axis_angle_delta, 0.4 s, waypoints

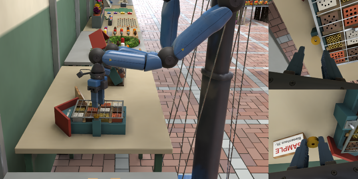R 441 -351 132, 32 -14 -94, 37 93 -1, 25. L 590 -51 176, 2 5 -100, -86 -50 -5, 40. Base. Camera 1203 1223 797, -50 -79 -36, -85 53 2

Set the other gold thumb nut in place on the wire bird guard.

right position: 2.5 7.7 0.4; rotation: 0.06 0.01 1.00 9.6; gripper: 0.0
left position: 0.2 -1.0 -3.6; rotation: -0.44 0.18 0.88 7.2
base: 0.0 0.0 0.0
